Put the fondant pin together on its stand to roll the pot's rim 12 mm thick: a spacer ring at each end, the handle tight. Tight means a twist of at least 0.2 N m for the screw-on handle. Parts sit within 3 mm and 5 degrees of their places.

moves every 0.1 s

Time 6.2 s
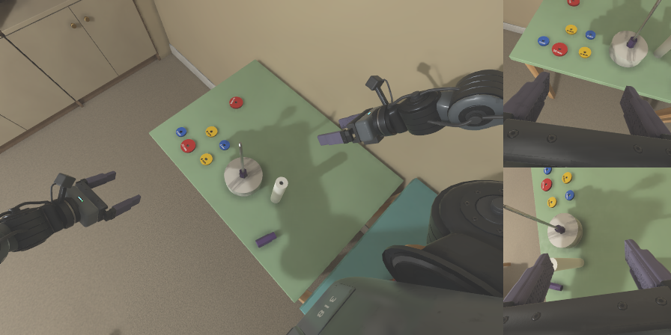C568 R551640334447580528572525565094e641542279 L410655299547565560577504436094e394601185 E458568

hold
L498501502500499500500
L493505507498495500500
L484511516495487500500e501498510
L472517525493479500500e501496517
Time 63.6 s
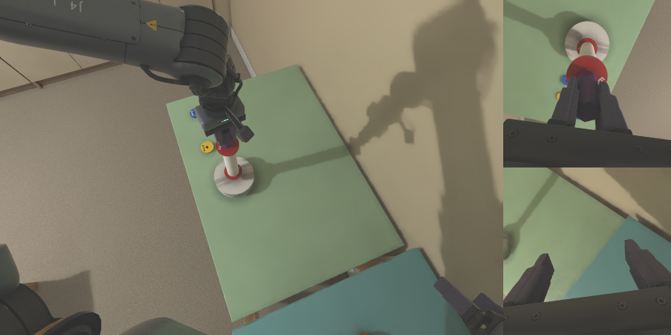C569 R607640236499580560591525468094e601542131 L480632323500600500411500454025e416529305 E519569

hold
L500498500500500500516
hold
hold
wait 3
L500501500500488500500
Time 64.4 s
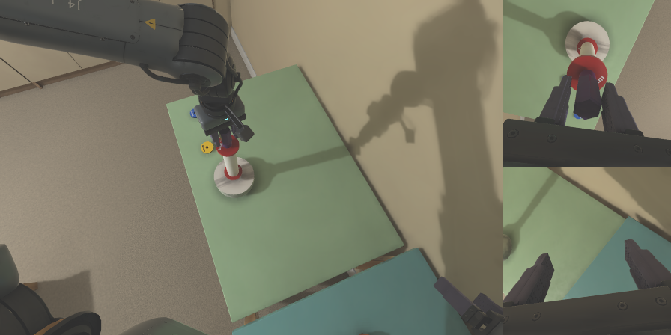C568 R607640236499580560591525468094e601542131 L480632323500600500411500454041e416529304 E519569

L500500500500467500500
L500500500499452500500
L500500500499448500500
L500500500500448500500e498507503
L500500500500448501500
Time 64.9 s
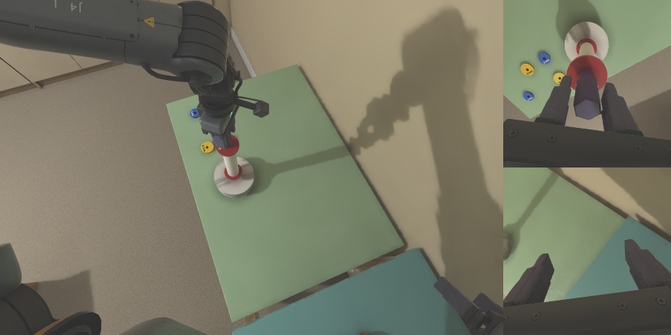C568 R607640236499580560591525468094e601542131 L480632323500600500475500403041e414534306 E519569

L500500500500447501500
L500500500500447500500
L500500500500447500500e497507502
L500500500500447500500
L500500500500448500500
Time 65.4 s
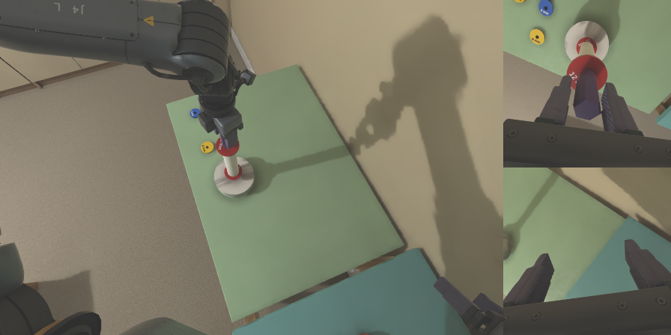C568 R607640236499580560591525468094e601542131 L480632323500600499569499427041e412538308 E519569

L500500500500448500500e500503501
L500500500500447501500e503496499
L500500500500447501500e502499500
L500500500500447500500e499501500
L500500500500448500500e500496499
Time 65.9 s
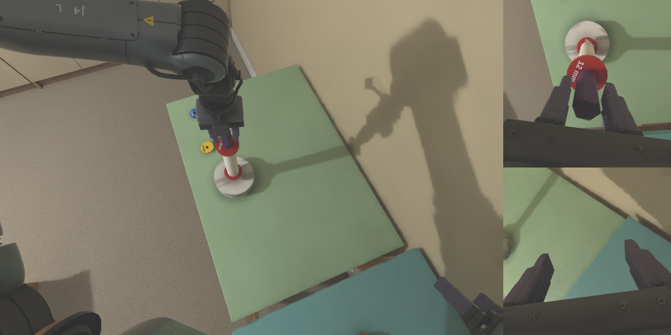C568 R607640236499580560591525468094e601542131 L480632323500600500598500519041e412539308 E519569

L500500500500448500500
L500500500500447500500e499504501
L500501500500447500500e501498499
L500500500500448500500e502495498
L500499500500448500500
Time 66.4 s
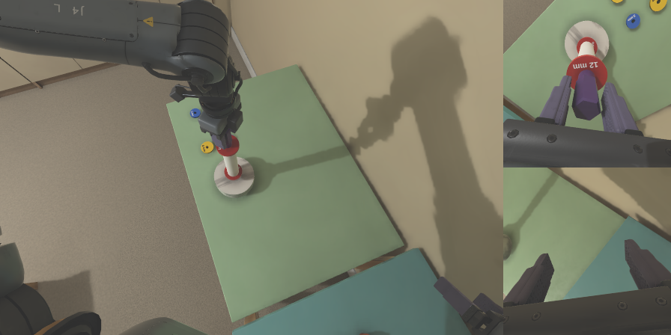C568 R607640236499580560591525468094e601542131 L480632323500600500537500593041e412538308 E519569

L500500500500447500500e499505502
L500500500499447500500e502496499
L500500500499447500500
L500500500500447501500
L500500500500447501500e499506502
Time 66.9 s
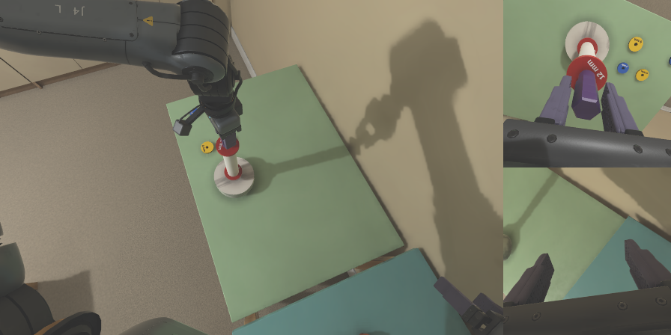C568 R607640236499580560591525468094e601542131 L480632323500600500441500581041e412540308 E519569

L500500500500460500500
L499500500500481500500
hold
hold
L501500500500500500460
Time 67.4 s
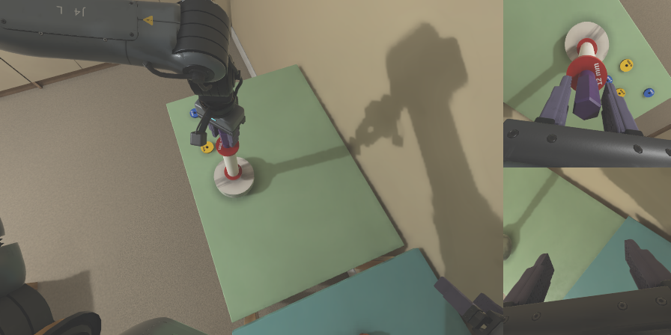C568 R607639236499580560591525468094e601542131 L480632323500600500416500554041e412541309 E519569

hold
hold
hold
hold
hold
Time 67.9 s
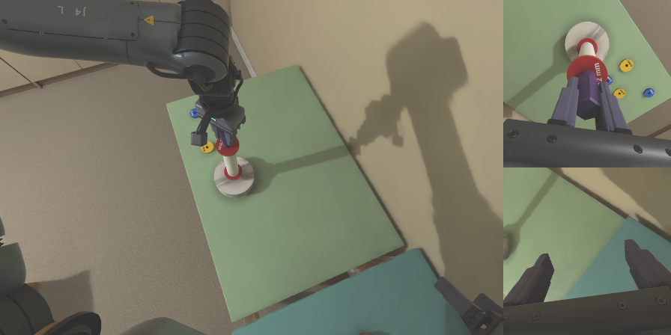C568 R607639236499580560591525468094e601542131 L480632323500600500415500553025e412541309 E519569

hold
hold
L500500500500513500500
L500500500500534500500
L500500500500548499500e501491497
L500500500500553499500
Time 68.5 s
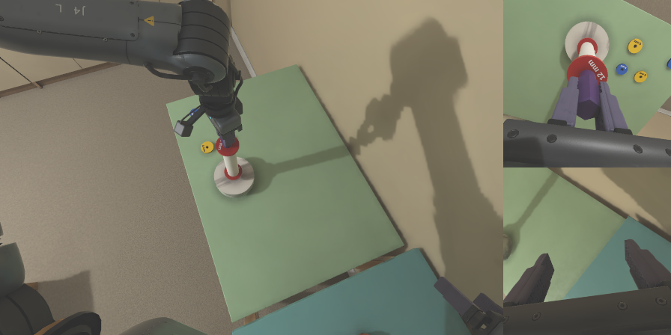C568 R607640236499580560591525468094e601542131 L480632323500600500455500589025e412539308 E519569

L500500500500553500500
L500500500500553500500e502491497
L500500500500553499500
L500500500500554499500
L500500500500554500500e503490496
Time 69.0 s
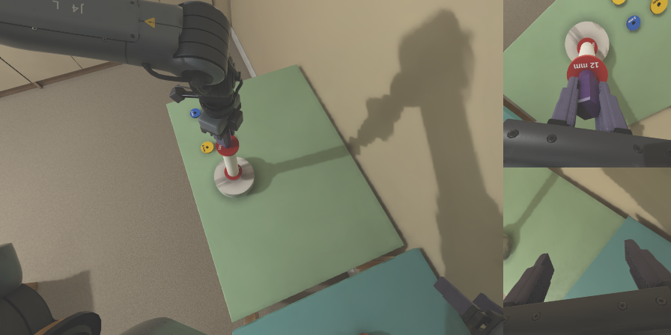C568 R607640236499580560591525468094e601542131 L480632323500600500553500585025e413535307 E519569

L500500500500553500500
L500499500500553500500
L500499500500553500500
L500499500500553500500e500498499
L500499500500553500500
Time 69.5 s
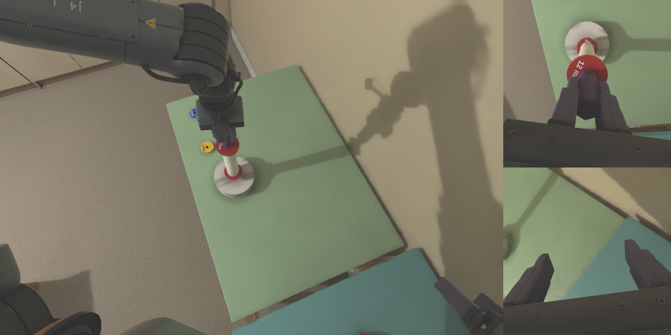C569 R607639236499580560591525468094e601542131 L480632323500600500600500500025e415531305 E519569

L500499500500554500500
L500499500499554500500e499500500
L500499500500553500500
L500499500500553500500
L500499500500554500500e500501501
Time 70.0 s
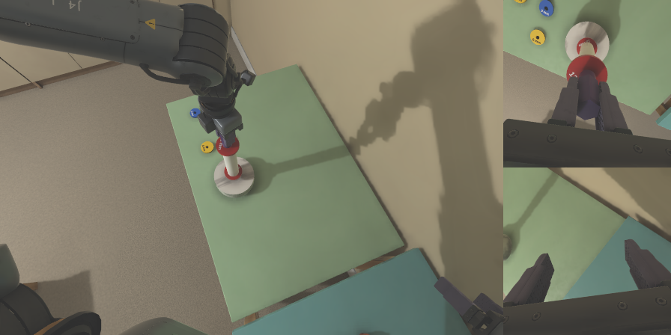C569 R607639236499580560591525468094e601542131 L480632323500600500552500415025e415530305 E519569

L500499500500554500500
L500499500500553500500e500500500
L500499500500553500500e500501500
L500499500500554500500
L500499501500554500500e501498499
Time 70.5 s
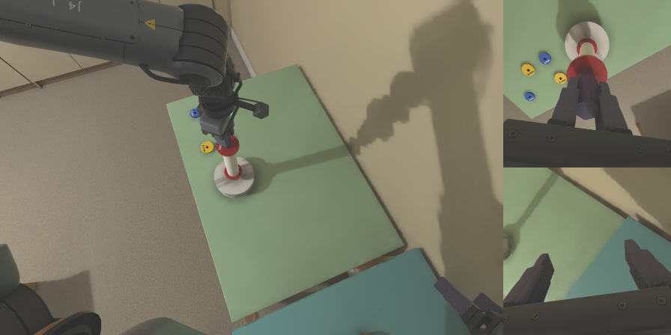C569 R607640236499580560591525468094e601542131 L480632323500600500455500411025e415530305 E519569

L500499500500553500500e500502501
L500499500500553500500
L500499500500541500500
L500499500500520500500
hold
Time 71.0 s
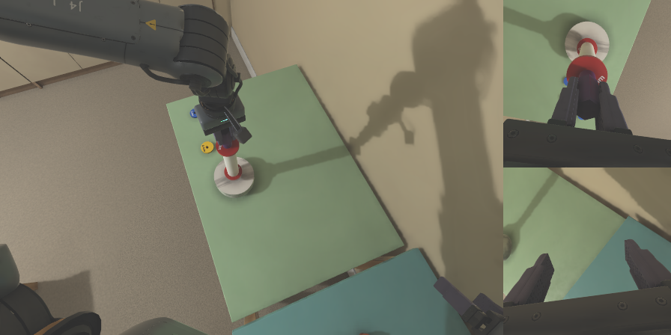C569 R607640236499580560591525468094e601542131 L480632323500600500409500459025e415530305 E519569

hold
L500499500500500500516
hold
hold
hold
hold
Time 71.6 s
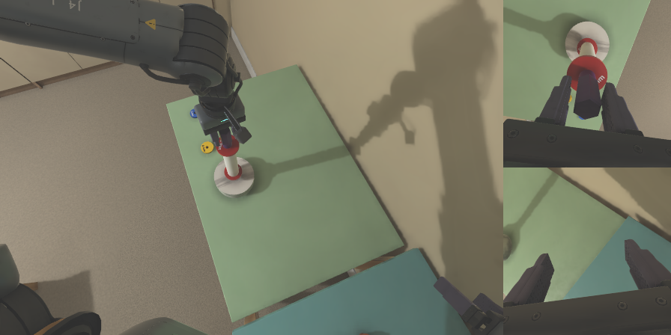C568 R607640236499580560591525468094e601542131 L480632323500600500409500460041e415530305 E519569

hold
L500500500500496500500
L500500500500477500500
L500500500500458500500
L500500500500449500500
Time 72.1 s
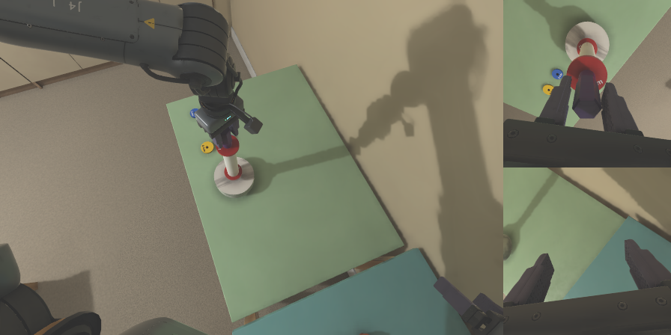C568 R607640236499580560591525468094e601542131 L480632323500600500434500425041e414532305 E519569

L500500500500447500500
L500500501500447500500e498508503
L500500500500448500500
L500500500500448500500
L500500500499447500500e498507502
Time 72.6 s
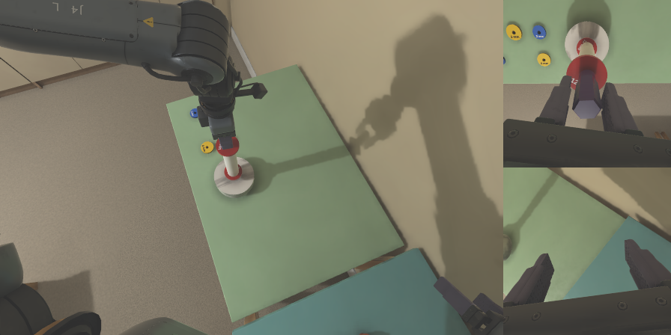C568 R607640236499580560591525468094e601542131 L480632323500600500518500402041e413537307 E519569

L500500500500447500500
L500500500500447500500
L500500500500447500500e499504502
L500500500500448501500e503495499
L501500500500448500500
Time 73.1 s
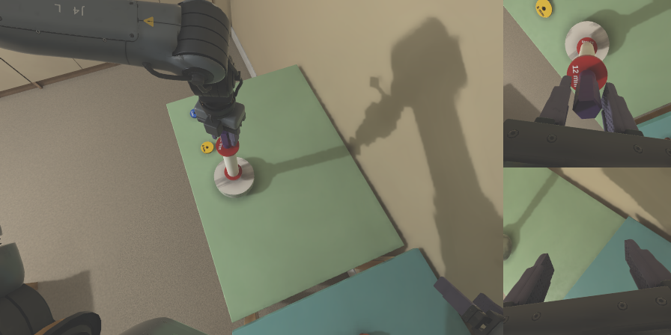C568 R607640236499580560591525468094e601542131 L480632323500600500596500473041e412538308 E519569

L500500500500447500500e499504501
L499500500500447500500e501496499
L500500500500448500500
L500500500500447500500e500503501
L500500500499447500500e501498499
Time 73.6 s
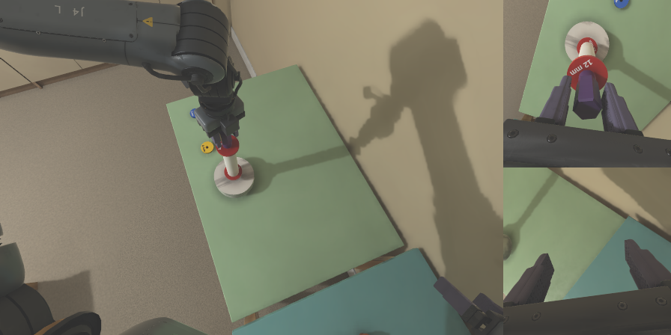C568 R607640236499580560591525468094e601542131 L480632323500600500574500567041e412539308 E519569

L501500500500448500500e502494498
L500500500500447500500
L500500500500447500500
L499500500499447500500e501497499
L500500500500448500500
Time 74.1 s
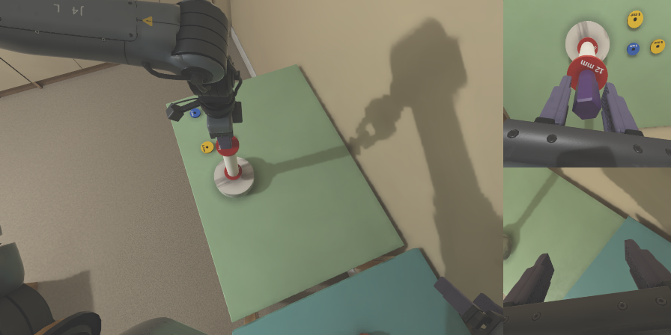C568 R607640236499580560591525468094e601542131 L480632323500600500483500599041e412539308 E519569

L500500500500448501500e500502501
L500500500499447500500e501500500
L501499500500451500500e501496499
L500500500500470500500
L500501500500489500500
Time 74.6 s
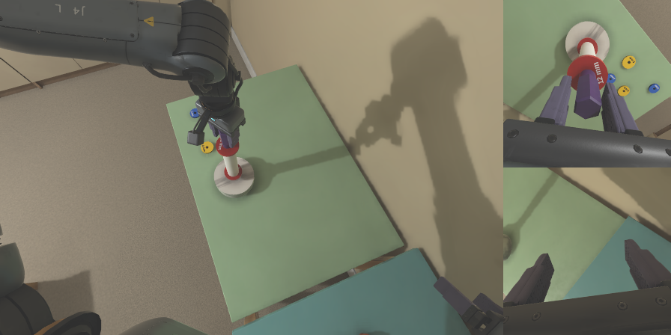C568 R607640236499580560591525468094e601542131 L480632323500600500419500559041e412539308 E519569

hold
L500500500500501500460
hold
L500500500500500500500
hold
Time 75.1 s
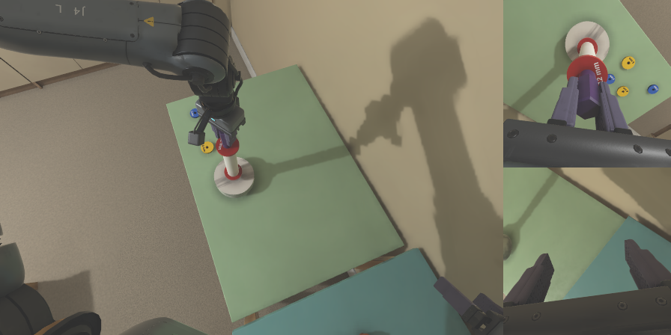C568 R607640236499580560591525468094e601542131 L480632323500600500419500559025e412539308 E519569

hold
hold
L500500500500504500500
L500500500500522500500e501494498
L500500500500542500500
L500500500500551500500
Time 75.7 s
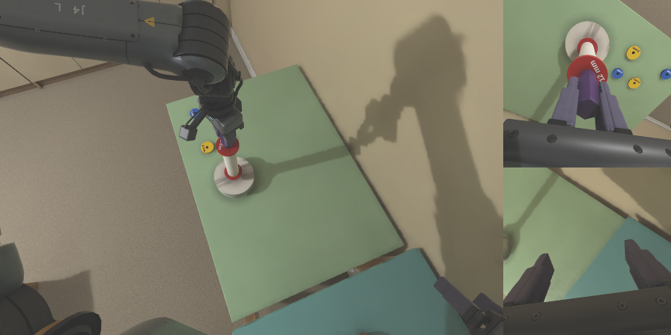C568 R607640236499580560591525468094e601542131 L480632323500600500443500582025e413537308 E519569

L500499500500553500500e503490496
L500499500500553500500
L500499500500552500500e503490496
L500499500500552500500
L500499500500553500500e503490496
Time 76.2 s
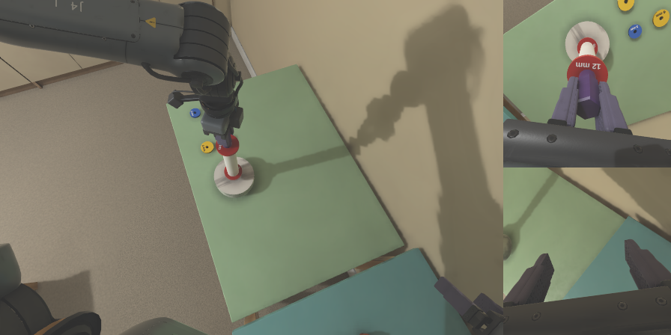C569 R607639236499580560591525468094e601542131 L480632323500600500538500593025e415532306 E519569

L500499500500553500500e501495498
L500499500500553500500
L500499500500553500500
L500499500500552499500e498501500
L500499500500552500500e497504502
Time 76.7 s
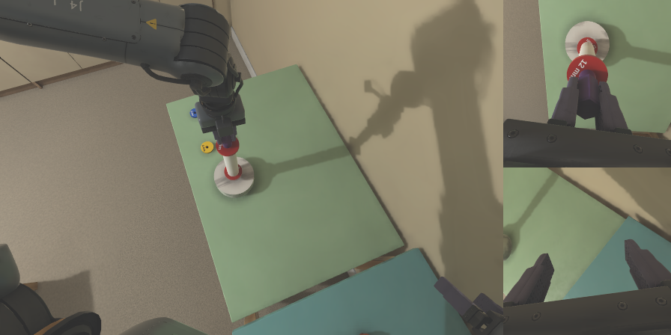C569 R607639236499580560591525468094e601542131 L480632323500600500598500517025e415531305 E519569

L500499500500553500500
L500499501500553500500e500500500
L500499501500553500500
L500499500500552500500
L500499500500553500500e499500500
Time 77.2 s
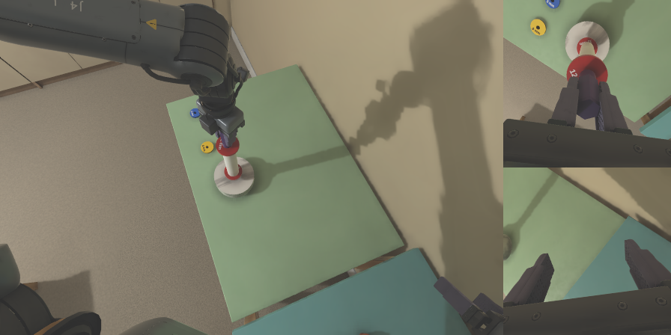C569 R607640236499580560591525468094e601542131 L480632323500600500567500426025e416530305 E519569

L500499500500553500500
L500499500499552500500
L500499500499553500500e498503501
L500499500500553500500
L500499500500552500500
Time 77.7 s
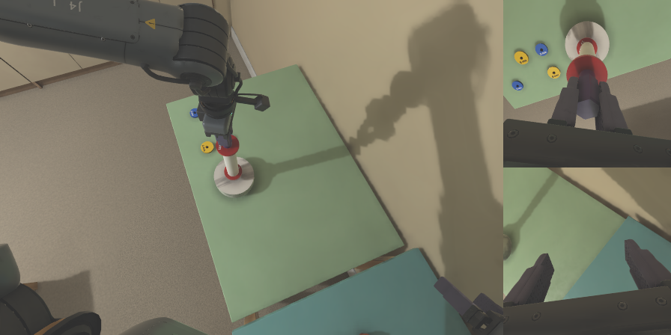C569 R607639236499580560591525468094e601542131 L480632323500600500473500404025e415531305 E519569

L500499500500552500500e499501501
L500499500500553500500
L500499500500550500500
L500499500500530500500
L500499500500510500500
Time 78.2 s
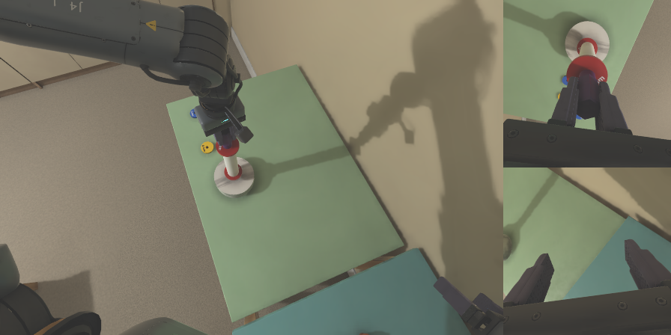C569 R607640236499580560591525468094e601542131 L480633323500600500410500457025e415530305 E519569

hold
hold
L500499500499500500516
hold
L500499500500500500500
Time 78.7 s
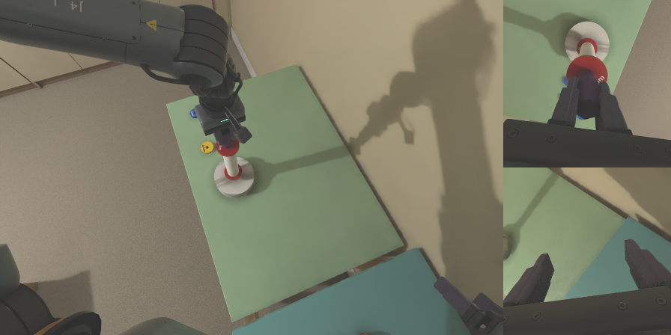C568 R607640236499580560591525468094e601542131 L480633323500600500409500458025e416530305 E519569

hold
hold
hold
L500500500500496500500
L500500500500478500500
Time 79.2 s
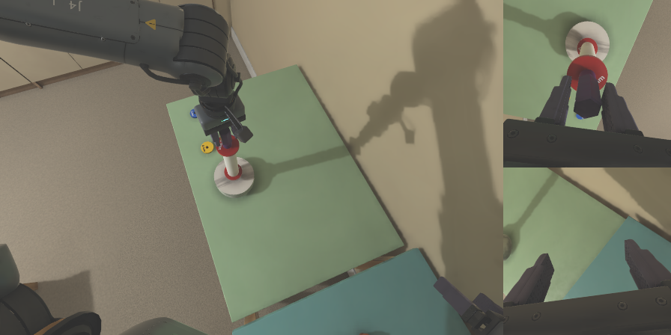C568 R607640236499580560591525468094e601542131 L480632323500600500412500452041e415530305 E519569

L500500500500458500500
L500500500500449500500
L500500500499447500500
L500500500500447500500e498506502
L500500500500447500500
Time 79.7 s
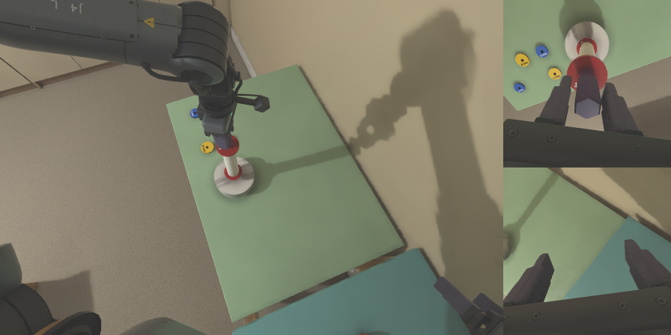C568 R607640236499580560591525468094e601542131 L480632323500600500490500401041e413534307 E519569

L500500500500448500500
L500500500500448500500
L500500500500447500500
L500500500500447500500e499506502
L500500500500447501500e502499500
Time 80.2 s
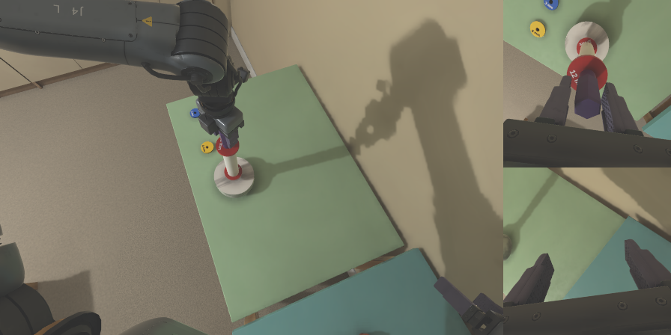C568 R607640236499580560591525468094e601542131 L480632323500600500579500438041e412539308 E519569

L500500500500448500500e502496499
L500500500500448500500
L500500500500447500500e499506502
L500500500500447500500e501498499
L500500500500447500500e501495498
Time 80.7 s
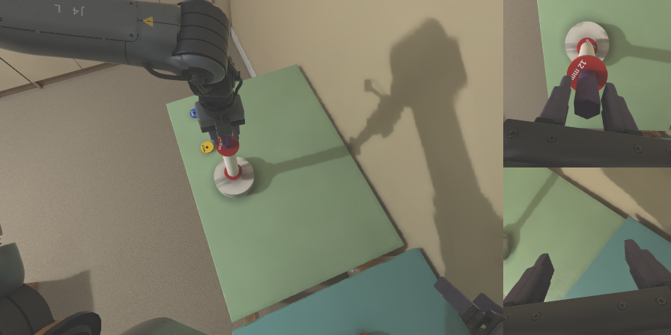C568 R607640236499580560591525468094e601542131 L480632323500600500594500533041e412539308 E519569

L500500500500448500500
L500500500499448500500e500500500
L500500500499447500500e501496499
L500500500500447500500
L500500500500447500500e499503501
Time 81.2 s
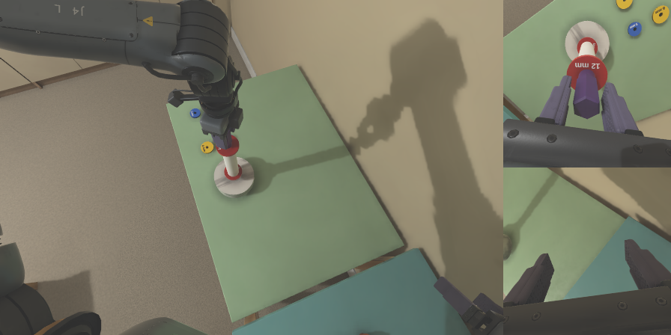C568 R607640236499580560591525468094e601542131 L480632323500600500522500598041e412539308 E519569

L500500500500447500500e502496499
L500500500500448500500
L500500500500448500500e499504501
L500500500500447500500e501498499
L500499500500451500500e502494498
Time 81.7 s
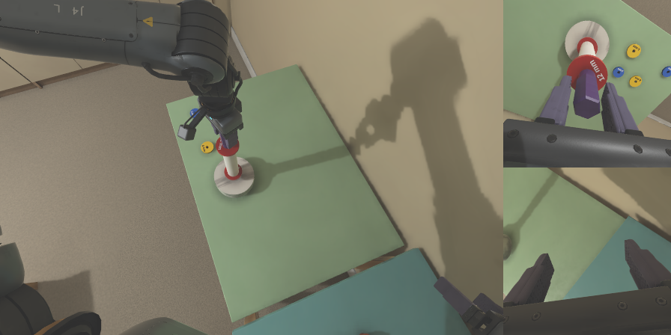C568 R607640236499580560591525468094e601542131 L480632323500600500430500572041e412539308 E519569

L500500500499470500500
L500500500499489500500
hold
L500500500500500500460
hold
hold
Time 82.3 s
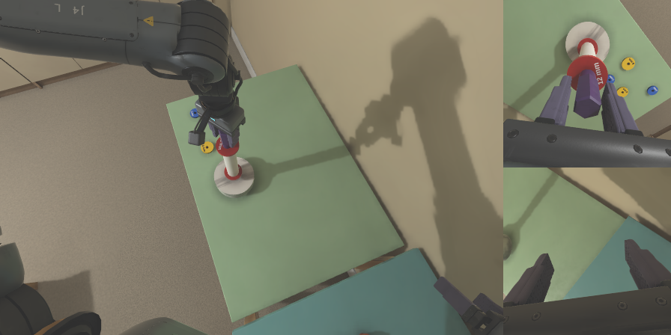C568 R607640236499580560591525468094e601542131 L480632323500600499418501558041e412538308 E519569

hold
hold
hold
L500500500500504500500
L500500500500523500500
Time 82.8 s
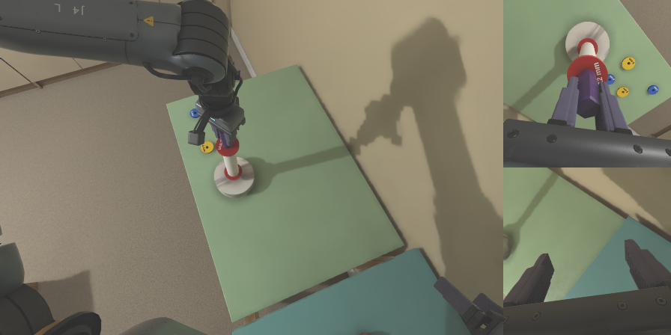C568 R607640236499580560591525468094e601542131 L480632323500600499420501560025e412538308 E519569

L500500500500542500500
L500500500501551500500e503489496
L500500500501553500500
L500500500500553500500
L500500500500553500500e503491497
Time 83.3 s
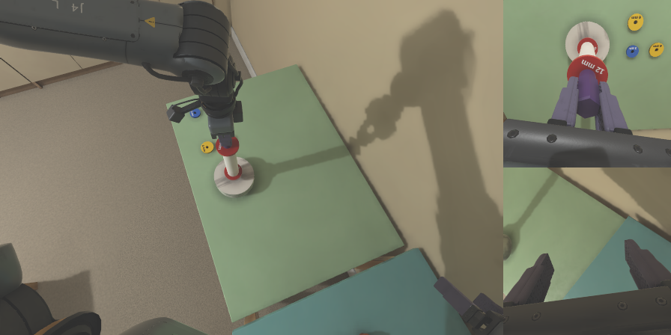C568 R607640236499580560591525468094e601542131 L480632323500600500499500600025e414534307 E519569

L500500500500553499500
L500500500500552499500
L500500500500552500500
L500500500500553500500e500498499
L500500500500553499500
